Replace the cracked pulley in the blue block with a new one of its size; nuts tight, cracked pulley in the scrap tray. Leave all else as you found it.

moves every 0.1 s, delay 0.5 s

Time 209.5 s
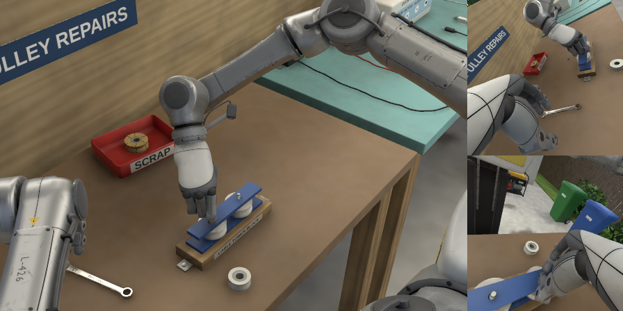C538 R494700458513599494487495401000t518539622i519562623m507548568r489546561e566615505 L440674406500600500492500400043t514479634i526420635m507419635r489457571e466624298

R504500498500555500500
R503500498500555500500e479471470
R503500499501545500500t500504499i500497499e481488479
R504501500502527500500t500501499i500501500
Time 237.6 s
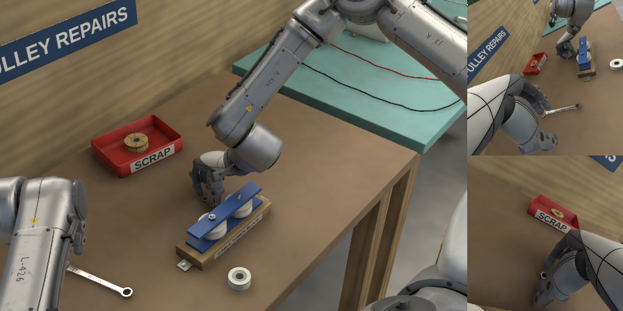C538 R489718489486599496441495581008t517533623i518568624m507547580r489543571e560601493 L440674406500600500492500400043t514479634i526420635m507419635r489457571e466624298

Rt500505498i501495497m500500497r500500497
R502498500t500504499m500500496
R502495500t500505498r500500497
R501489500t501506498i501494498m500500497r500500497
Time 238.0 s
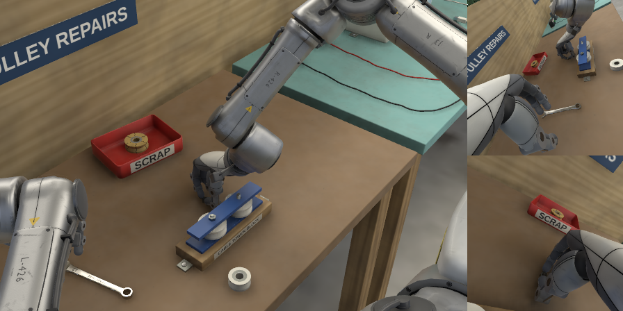C538 R489718489486599496441495581000t518539623i519564624m507547580r489543571e560601493 L440674406500600500492500400043t514479634i526420635m507419635r489457571e466624298

R501482500t501507498m500500497r500500497e504488497
R502470500t501507498i501493497m500500497r500501497e509478495
R503459499t501507498m500500497r500501497
R508453495500497500500
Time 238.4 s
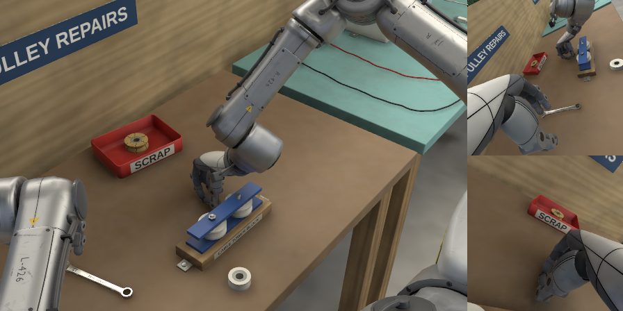C538 R489717489486599496441495581000t518540622i519563623m507547576r489543568e560601493 L440674406500600500492500400043t514479634i526420635m507419635r489457571e466624298

R516456488500492500500m500500497r500501497
R527472478500484500500
R536489471500477500500
R536499472499477500500t500507497m500501498r500502499e521492510
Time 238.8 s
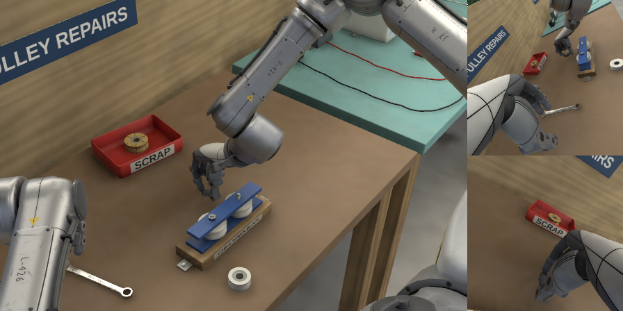C538 R489708489486599497441494581000t518540622i519563624m507547573r489544564e565591492 L440674406500600500491500400043t514479634i526420635m507419635r489457571e466625298

R529503477499482499500
R517509486499490499500
R508513494500496500500
R503509499500499500500
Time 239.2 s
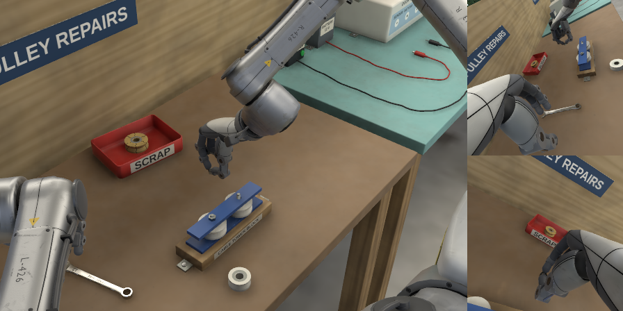C538 R497693482486599495429494570000t518540622i519563624m507547570r489545561e577580494 L440674406500600500492500400043t514479634i526420635m507419635r489457571e466625299

hold
hold
hold
R501501500
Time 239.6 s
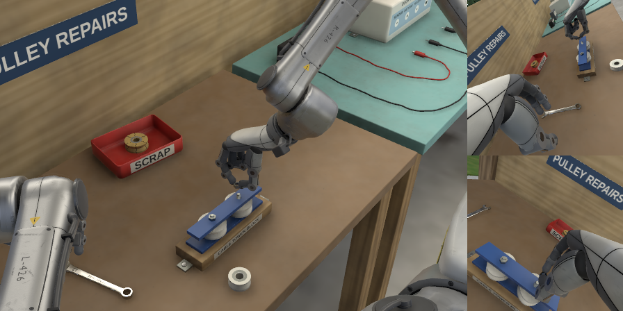C538 R507696474488599491415494553000t518540622i519563624m507548568r489547560e580581497 L440674406500600500492500400043t514479634i526420635m507419635r489457571e466624299

R501503500
R501503500
R502502499
R502502499
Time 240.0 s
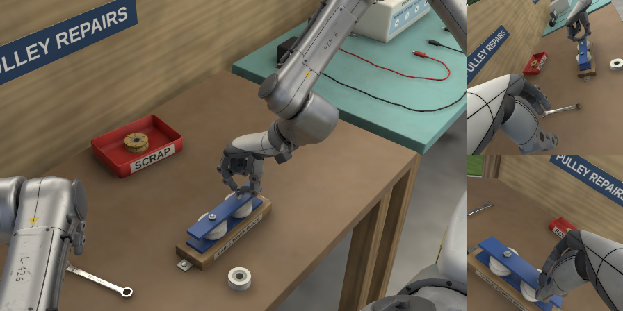C538 R507697473488599491415495552000t518540622i519563624m507548568r489547560e580582497 L440674406500600500492500400043t514479634i526420635m507419635r489457571e466624298

R502502500500504500500
R501501500500522500500e482505490
R501500499500542500500
R501500498500553500500e460510473
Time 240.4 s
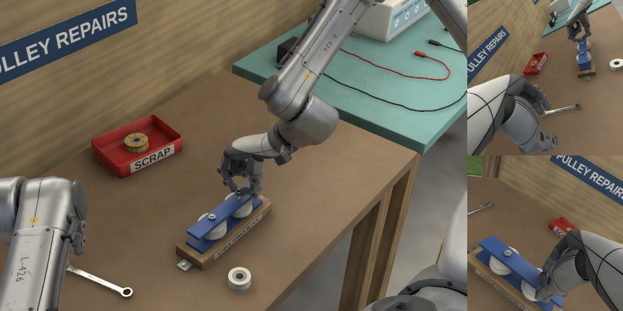C538 R507698474488599491415495553000t518540622i519563624m507548568r489547560e579583498 L440674406500600500492500400043t514479634i526420635m507419635r489457571e466624299

R501500498500555500500
R500500499500555500500
R500500499500555500500e467521478
R500500499500555500500
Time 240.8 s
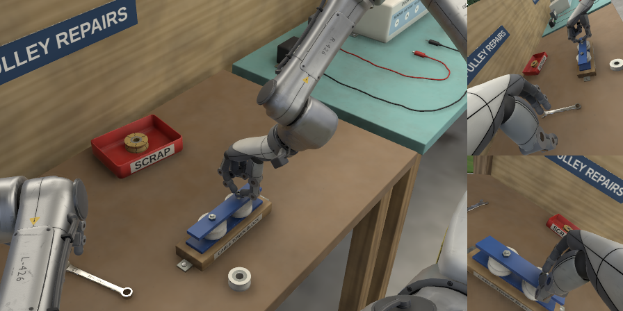C538 R507699473487599494428495569000t518540622i519563624m507548568r489547560e572585494 L440674406500600500492500400043t514479634i526420635m507419635r489457571e466624298

R500500500500555500500
R500500500500555500500
R500500500500554500500
R500500501500554500500
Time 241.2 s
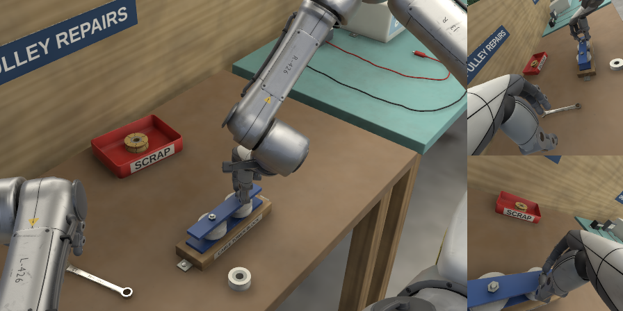C538 R507699473487599505499495600000t518540622i519563624m507548568r489547560e558591484 L440674406500600500492500400043t514479634i526420635m507419635r489457571e465624299

R500501501500554501500e493530507
R501501501500554501500
R501500501500555501500
R501501502500555501500
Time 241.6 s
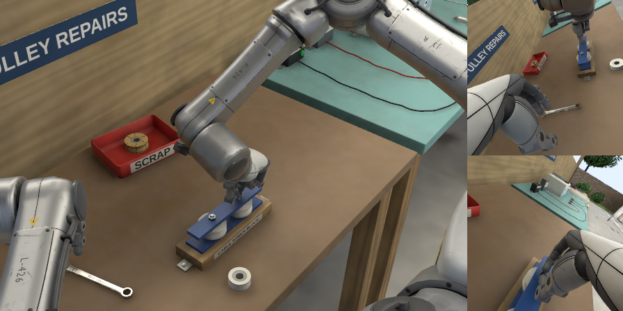C538 R507699473495599513572494570000t518540622i519563624m507548568r489547560e550602481 L440674406500600500492500400043t514479634i526420635m507419635r489457571e465624299

R501501502500555501500
R502500502500555500500e521515529
R502500503499555501500
R502501503499554501500
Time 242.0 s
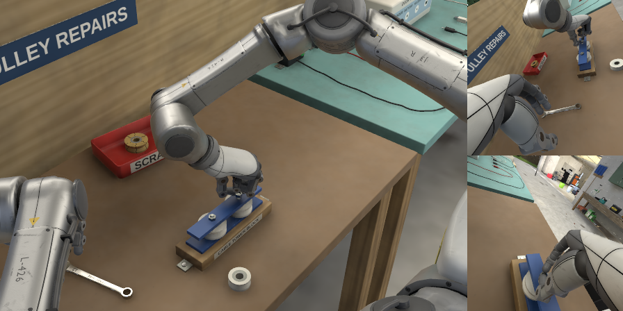C538 R507699473506599513600494498000t518540622i519563624m507548568r489547560e549614487 L440674406500600500492500400043t514479634i526420635m507419635r489457571e466624298

R503501503500555501500e541499535
R503501502500555500500
R504500502500555501500
R504500502499555501500
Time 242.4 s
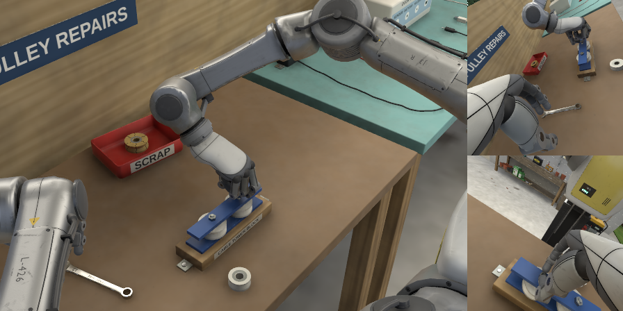C538 R507699473514599506568494427000t518539622i519562624m507548568r489547560e559619499 L440674406500600500492500400043t514479634i526420635m507419635r489457571e466624298

R504500501499556501500e549484520
R504500501500556501500
R504500500500555501500
R504500499500555501500
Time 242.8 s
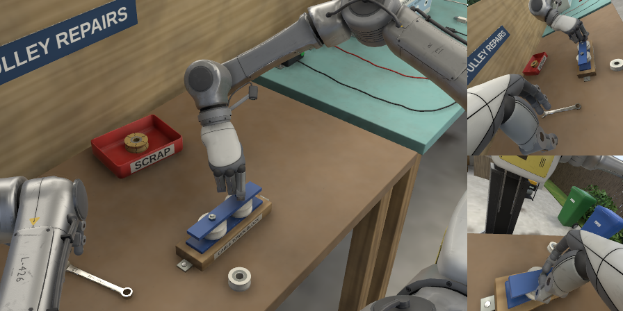C538 R507699474514599495495495400000t518539622i519562623m507548568r489547560e578616513 L440674406500600500492500400043t514479634i526420635m507419635r489457571e466624298

R503500498500555501500
R502499498500555501500
R502499498501551501500t500506498i501495498m500501500e477473477
R503499499502535501500t500502499i500499499m500501500
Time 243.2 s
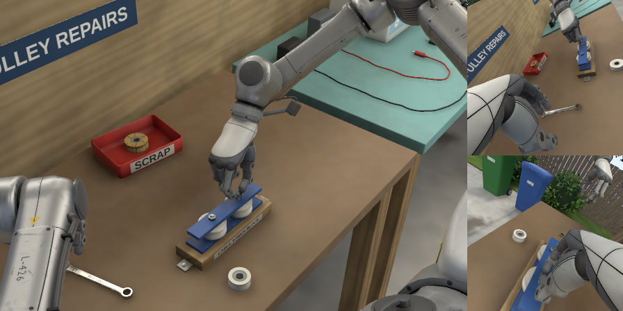C538 R507699474506599486425496435000t518540622i519563623m507548568r489547560e595607518 L440674406500600500492500400043t514479634i526420635m507419635r489457571e466624298

R504500500502514500500t500501499i500502500m500499500e493499496
R502499501501484500500t500499500m500499500
R501498501501458500500i500501500
R501498503501446501500t499497500i499502500m500500501r500499501
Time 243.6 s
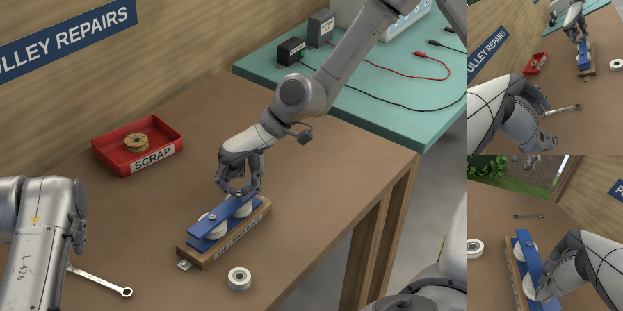C538 R507699473494599485400495508000t518539622i519562623m507548568r489547560e591592510 L440674406500600500492500400043t514479634i526420635m507419635r489457571e466624299

R501498503500443500500t499496500i499504500
R500497502500443500500t499492500i499507500m500499506r500498505
R500497500500443500500t499494500m500499507r500499506
R500498500499443500500m500499507r500499506
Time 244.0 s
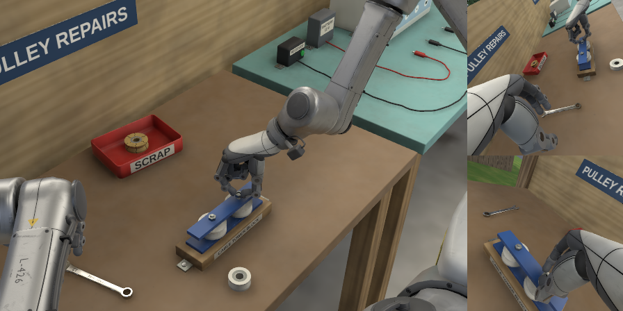C538 R507699473494599487401495511001t518539622i519563623m507548568r489547560e594595513 L440674406500600500492500400043t514479634i526420635m507419635r489457571e465625299

R500499500499443500500m500500506r500499505
R501499499500443500500m500501504r500499504
R501499498501443499500
R501499498501443499500
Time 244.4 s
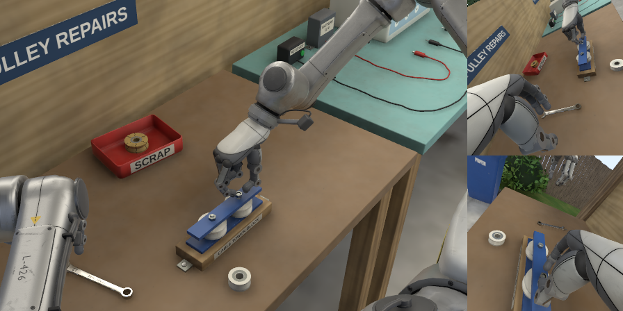C538 R507699474505599487424495435009t517532622i518569623m507547572r489545564e592606516 L440674406500600500492500400043t514479634i526420635m507419635r489457571e466625298

R501499498501443499500m500500501
R501499499501443499500e454505459
R501499499501443499500
R502498498501443499500r500500501
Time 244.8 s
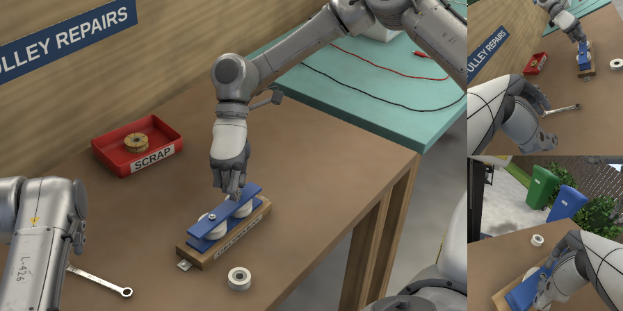C538 R507699474512599494496494400013t516530622i518571623m507547579r489544570e572614509 L440674406500600500492500400043t514479634i526420635m507419635r489457571e466624298

R502499499501443500500
R502499499501443500500e484481470
R503499500501443500500
R503498500502443500500
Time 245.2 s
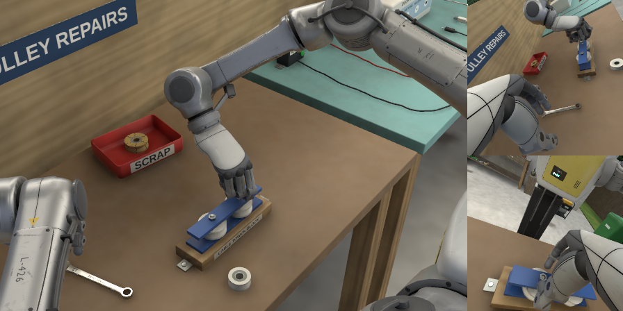C538 R507699474513599505570495429013t516530622i518571623m507547580r489544571e555616494 L440674406500600500492500400043t514479634i526420635m507419635r489457571e466624298

R502498500502443500500
R502499500501443500500e505471488
R503500501501443500500
R503500501501443500500
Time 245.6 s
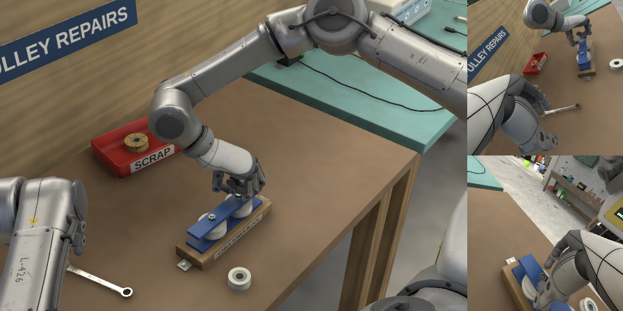C538 R507699473505599513600495503013t516530622i518571623m507547580r489544572e549608483 L440674406500600500491500400043t514479634i526420635m507419635r489457571e466624299

R502500501500443500500
R502500501500444500500
R502500501501448500500e524482515
R502499500501466500500
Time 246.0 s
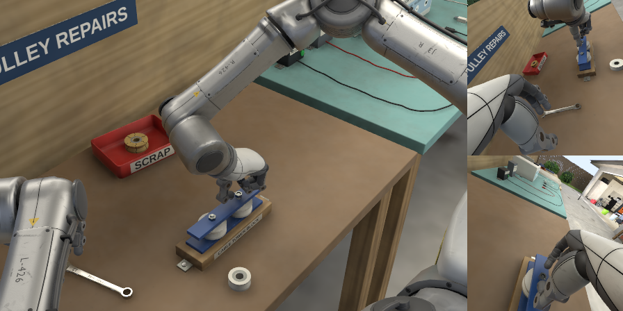C538 R507699473493599513566495575013t516530622i518571623m507547580r489544572e551596479 L440674406500600500492500400043t514479634i526420635m507419635r489457571e466624299

R502499499
hold
hold
Rt500501500i500499500
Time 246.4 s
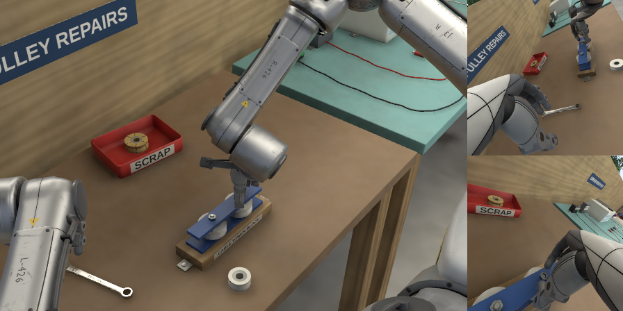C538 R507700474486599504490495599013t516530622i518571623m507547580r489544572e561587484 L440674406500600500492500400043t514479634i526420635m507419635r489457571e465624299

Rt501505500i501496500
hold
Rt501505500i501496500
Rt501505500i500496500
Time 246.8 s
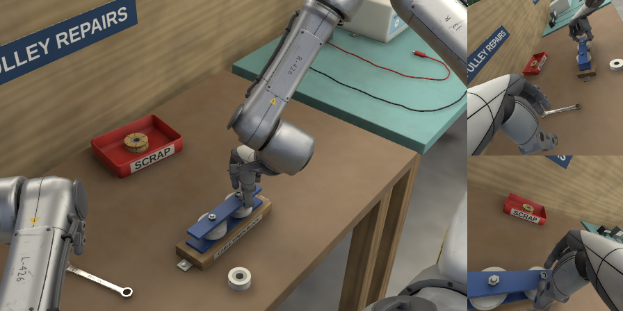C538 R507700473486599502470494595013t516530622i518571623m507547580r489544572e562586485 L440674406500600500492500400043t514479634i526420635m507419635r489457571e466625299

Ri500496500
Rt501504500i500496500
Ri500496500
Rt500502499i500498499r500500499
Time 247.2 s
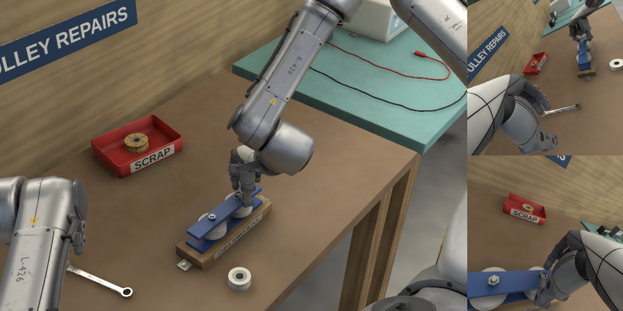C538 R507700473486599502471494595007t517535622i519568623m507547580r489544572e563585485 L440674406500600500492500400043t514479634i526420635m507419635r489457571e466624299

Rt500504498i500496498m500500497r500500497
R501500500500503500500i501496498
R501500500500522500500t500505499i501495498m500500496r500500497
R501500500499543501500t500506499m500500497r500500497
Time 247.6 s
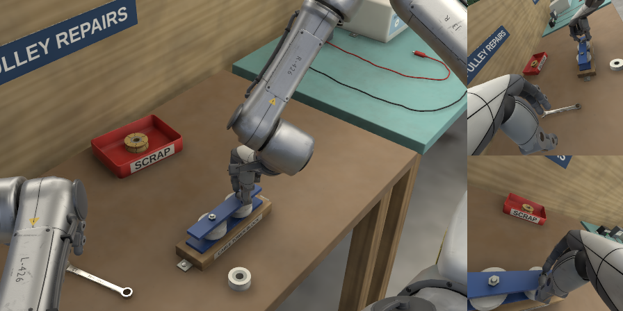C538 R507700473486599502471494595000t518540622i519563624m507547580r489544572e563585485 L440674406500600500492500400043t514479634i526420635m507419635r489457571e466624299

R500500499500554501500t501507498i501494498m500500497r500500497e473523484
R499500499500556500500t501508497i501494497m500500497r500500497
R499500500500556500500
R500501501500556500500t501508498i501493497m500500497r500501497
R500501501500556500500
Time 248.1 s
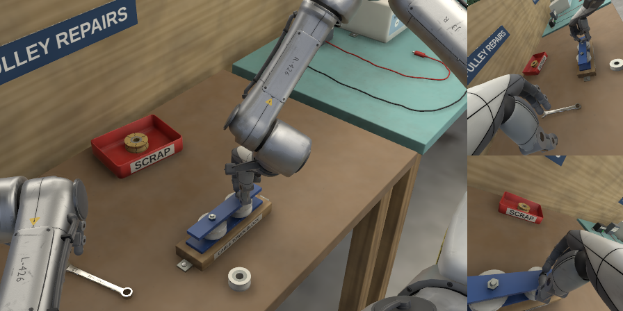C538 R507700473486599504491494599000t518540622i519563623m507547576r489544568e558589482 L440674406500600500492500400043t514479634i526420635m507419635r489457571e466624299

R500501501500555501500m500500497r500501497e492530507
R500501502500555501500
R501501502500556501500t500507497m500501498r500501498
R501501502499556500500
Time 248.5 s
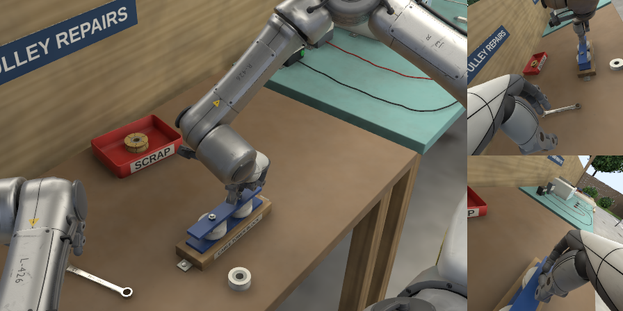C538 R507699473494599513566494575000t518540622i519563624m507547573r489544564e550600480 L440674406500600500492500400043t514479634i526420635m507419635r489457571e465625299

R501501502499556500500
R502501502500556501500e520515530
R502501502500556501500
R503501502500556500500
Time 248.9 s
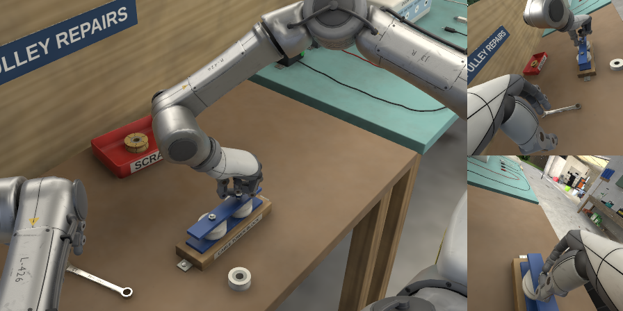C538 R507699473505599514600494504000t518540623i519563624m507547569r489545561e548611485 L440674406500600500492500400043t514479634i526420635m507419635r489457571e466624299

R503501503499556500500
R503501502499556501500e547494535
R503501502500557501500
R504501502500557500500
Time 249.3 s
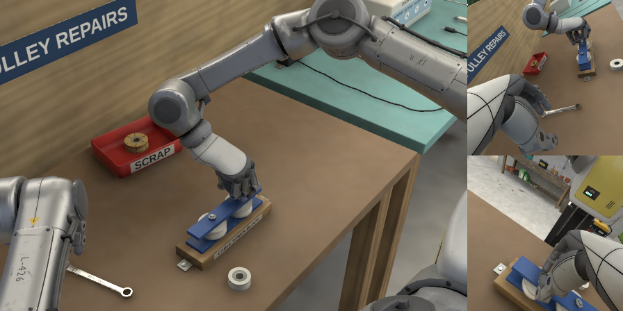C538 R507700473513599506571495430000t518540622i519563624m507548568r489546560e557617497 L440674406500600500492500400043t514479634i526420635m507419635r489457571e466624298

R504501501499556500500
R504501501499556501500
R504501500499556501500
R504501499499557501500
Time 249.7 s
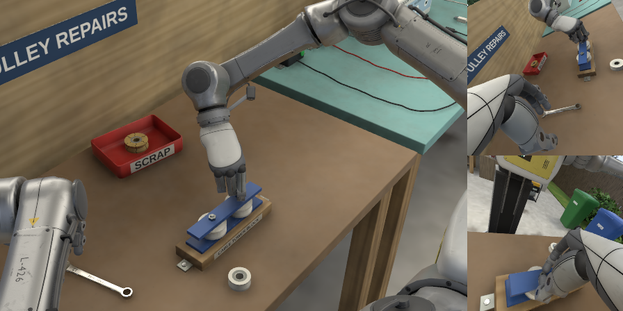C538 R507700474513599495498495400000t518539622i519562624m507548568r489546560e576614511 L440674406500600500492500400043t514479634i526420635m507419635r489457571e466624298

R503500498500556501500
R502500497500556500500e487467481
R502500498500553500500t501506498i501495498e481481484
R504501499501537500500t500503499i500499500
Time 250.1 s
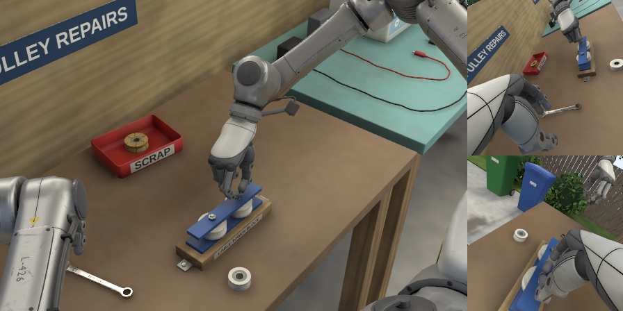C538 R507700474506599487426495433000t518540622i519562624m507548568r489546560e594606518 L440674406500600500492500400043t514479634i526420635m507419635r489457571e466624298

R503501500501514500500t500501499i500501500e493503498
R501500500501483500500t500499500i500501500
R501499501500459500500t500499500i500502500
R501497502500447500500t500499500i500502500
